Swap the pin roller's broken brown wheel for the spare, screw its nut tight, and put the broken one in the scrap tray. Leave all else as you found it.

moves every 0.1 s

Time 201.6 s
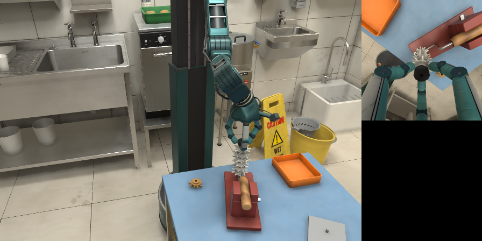C530 R551640456500600500409500459034t500475653i522513653m478513653e534580519

R499499505500501500500t500505500i495497500m505497500
Rt500500499i499500500m505497500
R499499505500502500500t500505498i494497497m505497498
R499500504500503500500t500511495i487493493m511493493
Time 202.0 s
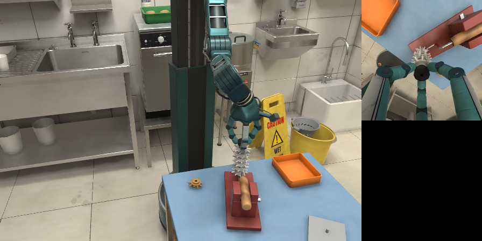C530 R551640457500600500408500461027t500477653i519511653m482510653e534580519

R499500504500507500500t500513495i485491492m513492492
R499499503499525500500i486492493
R499499503499544500500t500511496
R499500502499553499500t500512495i485491492m515491492
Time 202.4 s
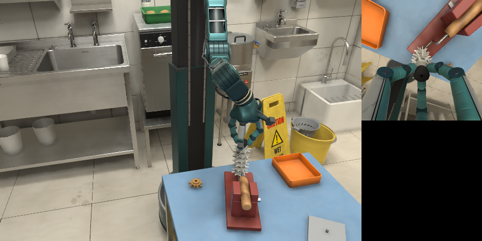C530 R551640456499600500400499496025t500479652i518510652m482510652e534588525

R499500502499554499500t500514494i483490491m517490491
R499500502499554500500t500515493i482489490m519489490
R499500502500553500500
R499500502500553500500
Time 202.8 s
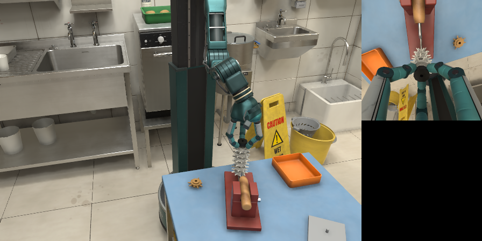C530 R551640456499600500428499570024t500479652i518510652m482510652e536598536

R499499502499550500500
R499499502498531500500
R499499502499511500500
hold
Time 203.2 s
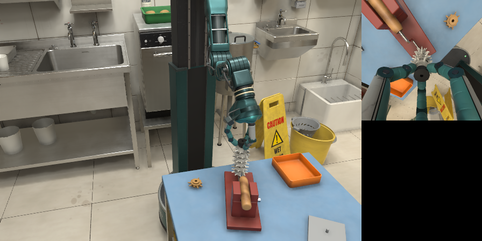C530 R551640456500600499469501595024t500479652i518510652m482510652e539601540

hold
R499499501
hold
Rt500507497i491494496m510494495
R499499502500499500500t500499500i499500500m501500500
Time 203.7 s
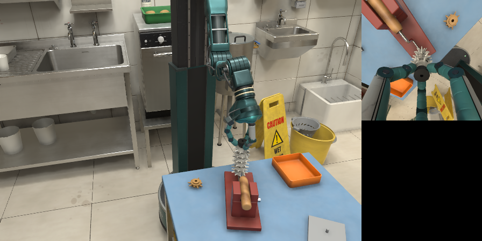C530 R551640456500600500469500595025t500479652i518510652m482510652e539601540

R499500502500497500500i501500500m499500500
R499500501500494500500t500499500i501501500m499501500
R499500502500483500500t500499499i501501499m499501499
R499500502500464500500t500497499i502501499m498501499
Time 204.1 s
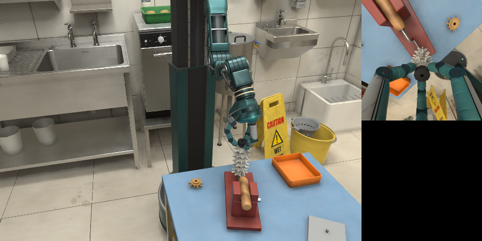C530 R551640456499600500456500590030t500477652i520511653m480512653e538601539

R498501502501452500500t500497500m498501500
R498501502501447500500t500499500i502501500
R499500502500447499500m498501500
R499499502500447499500t500499500i502501500
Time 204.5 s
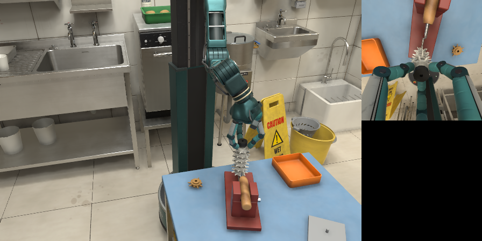C530 R551640456499600500410499544034t500474652i522512652m478513652e534594531

R499499503501448499500
R500498504501450499500t500499501
R500498505500459500500i500500501
R500498505500478500500
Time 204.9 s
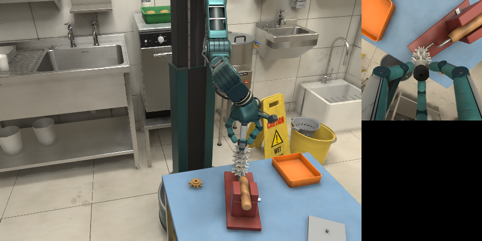C530 R551640456500600500407499464037t500473652i523513652m477513652e534582520

R500499505
hold
hold
hold
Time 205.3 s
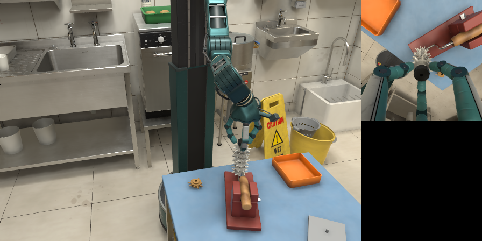C530 R551640456500600500409500459036t500473653i523513653m477513652e534580519

Rt500502500i498499500m501500501
Rt500505500i495497500m504498501
Rt500505500m504498500
Rt500506500i495497500m505497500
R499499505500501499500t500500499i499499499m505497499
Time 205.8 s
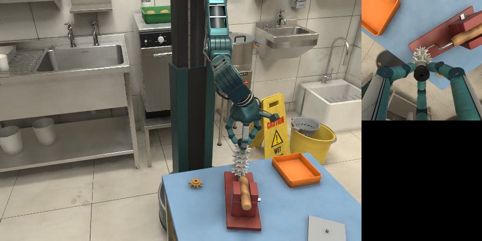C530 R551640456500600500409500459028t500477653i519511653m480511653e534580519

R499499505500502499500m502499500
R499499504500503500500t500508497i491495496m507496497
R500499504500507500500t500514495i485491493m512493493
R500499503499525500500t500512496i487492494m511493494
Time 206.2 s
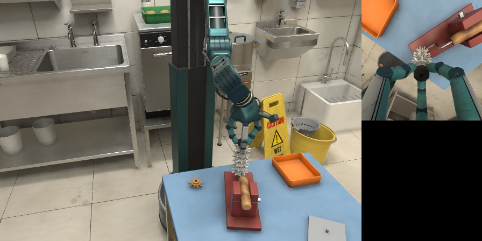C530 R551640456500600500407500464026t500478652i518510652m482510653e534581520

R499500503499544500500t500513495i485491493m513492493
R499500502499552500500m514491493
R499500502499554500500t500514494i483490491m516490491
R499500502499554499500t500516493i482489490m518489490
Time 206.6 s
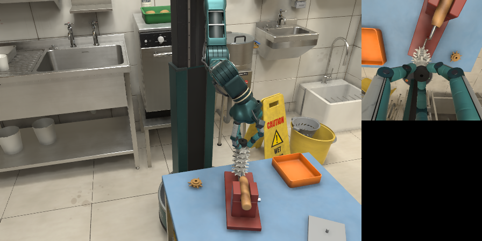C530 R551640456499600500407499536025t500479652i517510652m482511652e534594531

R499500502500553499500t500517493i481488489m519489489
R499500502500553500500
R500500502499550500500
R500499502499531500500
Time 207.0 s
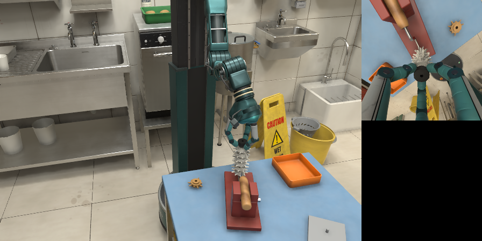C530 R551640456500600500459500591024t500479653i517510652m482511652e538601539

R500499502499511500500
hold
hold
R499500501500499500500t500512494i485491492m515491492
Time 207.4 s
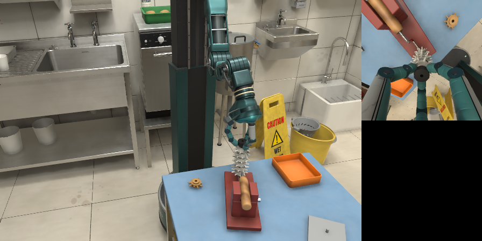C530 R551640456500600499469501595024t500479653i517510652m482510652e539601540

R499500501501498500500t500504499i495497498m505497498
R499500502500496500500t500499500i501500500m499500500
R499500501500490500500t500499500
R499500502501474500500t500499500i501501500m499501500
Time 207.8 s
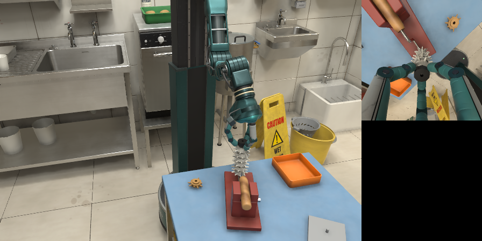C530 R551640456499600499461500592028t500477653i519511653m480511653e539601539

R499500502501457500500t500498500i501501500m498501500
R498500502500448500500t500496499i504502499m496502499
R498500502500447499500i504502499
R499500502500447499500t500498500m498501500
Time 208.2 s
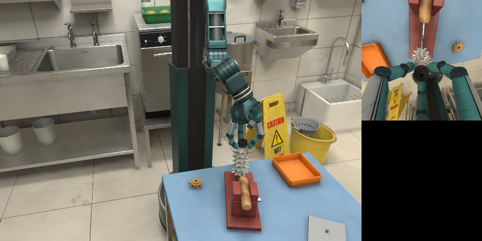C530 R551640456499600500415499552034t500474652i522512653m478513652e535595533

R499499502500447500500i501501500
R500499503501449500500
R500499504501453500500
R500498505500468499500
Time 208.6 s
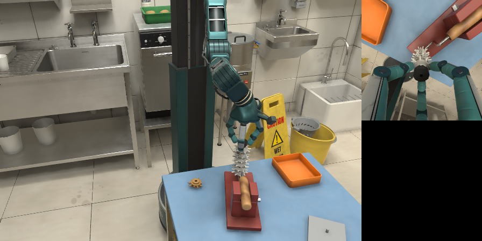C530 R551640456499600500405499469037t500473653i524514652m476514652e534583521

R500498505500487499500
hold
hold
hold
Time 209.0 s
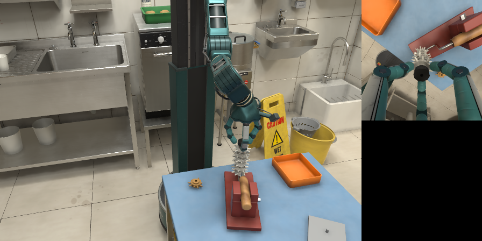C530 R551640456500600500409500458037t500473653i524514652m476514652e534580519

hold
Rt500505500i497498500m504498500
Rt500506500i496498500
R500499505500501500500t500506500i496498500m504498500
Rt500500499i496498500m504498500
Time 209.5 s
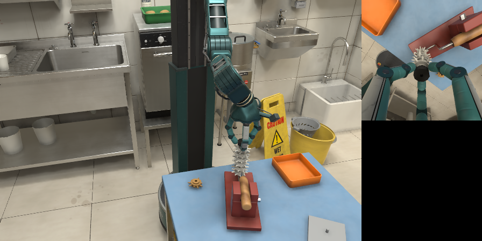C530 R551640456500600500409500459030t500477653i520512652m480512652e534580519

R499499505500501500500i496498500m504497500
R499499504500502500500i499499500m500500499
R499499504500503500500t500508498i493496497m507496497
R499499504500507499500t500514496i487492493m514492493
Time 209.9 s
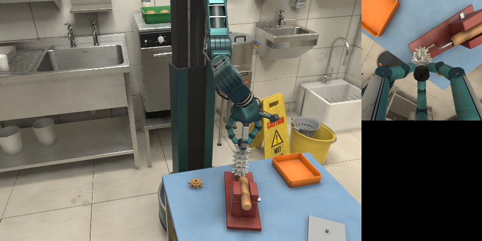C530 R551640456499600500408500461027t500477652i518511652m481511652e534580519

R499499503499524500500t500517493i482489489m520489489
R499499503499542500500i483490490m518490490
R498500502499551500500i483490490m519489489
R498500502499553500500
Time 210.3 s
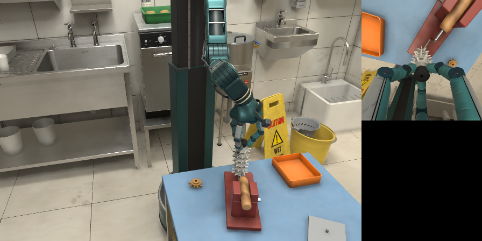C530 R551640456499600500401499514025t500479652i517510652m482511652e534591528

R499500502499554500500
R499500502499554499500
R499500502499553500500
R499499502499551500500
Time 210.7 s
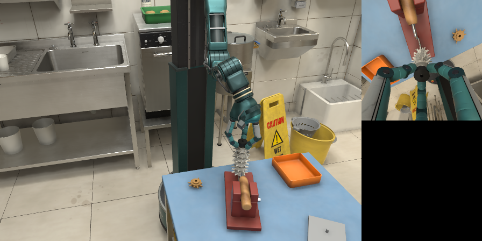C530 R551640456500600500434500575025t500479652i517510652m482510652e537600538

R499499501499533500500
R500499501499512500500
R499499501500502500500
hold
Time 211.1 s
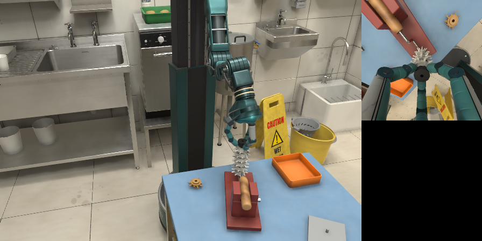C530 R551640456500600499468501595025t500479652i518510652m482510652e539601540

Rt500511496i488494494m513493494
Rt500504498i495498498m505497498
R499499502500498500500t500499500i501500500m499500500
R499500502500495500500t500499500
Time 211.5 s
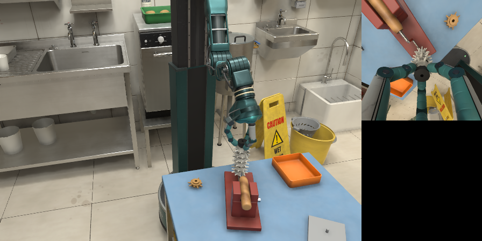C530 R551640456500600500467500595027t500478652i519511652m481511652e539601540

R499500501500492500500t500499500i501501500m499501500
R499500502500476500500t500498500i502501500m499501500
R499500503500458500500t500497500i502501500m498501500
R498501502500449500500m498501499
